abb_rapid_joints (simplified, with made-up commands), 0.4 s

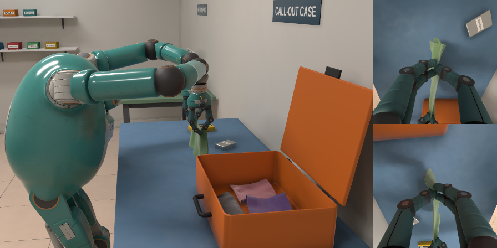R joints 99 51 -74 98 -86 89 69, 483 -102 978, 4 -1 -100, -100 1 -4, 0, tips 0 -6 146, 12 5 147, -12 6 147. L joints 105 49 -81 96 -82 83 69, 487 85 978, 4 0 -100, 100 1 4, 0, tips 0 9 146, 12 -4 146, -12 -3 147. Torso joints 466. Base. Camera 215 -1559 1419, 14 95 -27, 99 -15 -1
T_ROB_R: MoveAbsJ [99.3,50.6,-73.8,98.3,-86.4,88.7,69.4], v10, fine, tool0;
T_ROB_R: g_MoveTo 0.0;
T_ROB_R: Set_thumb [0.0,-6.3,146.0];
T_ROB_R: Set_index [11.5,5.3,146.7];
T_ROB_R: Set_middle [-11.5,6.3,146.7];
T_ROB_L: MoveAbsJ [105.2,49.1,-81.4,96.0,-82.4,83.4,69.3], v10, fine, tool0;
T_ROB_L: g_MoveTo 0.0;
T_ROB_L: Set_thumb [0.0,8.5,145.5];
T_ROB_L: Set_index [11.5,-3.6,146.4];
T_ROB_L: Set_middle [-11.5,-2.9,146.7];
Set_torso [465.8];
Set_base [0.0,0.0,0.0];

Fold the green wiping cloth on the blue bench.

T_ROB_R: MoveAbsJ [98.5,52.0,-76.5,104.9,-103.0,81.7,76.7], v100, fine, tool0;
T_ROB_R: Set_thumb [0.0,17.2,132.5];
T_ROB_R: Set_index [11.5,-10.5,138.7];
T_ROB_R: Set_middle [-11.5,-11.0,137.9];
T_ROB_L: MoveAbsJ [105.8,50.4,-85.6,102.7,-98.9,75.0,77.9], v100, fine, tool0;
T_ROB_L: g_MoveTo 0.2;
T_ROB_L: Set_thumb [0.0,-13.0,133.9];
T_ROB_L: Set_index [11.5,13.1,137.8];
T_ROB_L: Set_middle [-11.5,13.9,138.0];
Set_base [0.0,0.1,0.0];
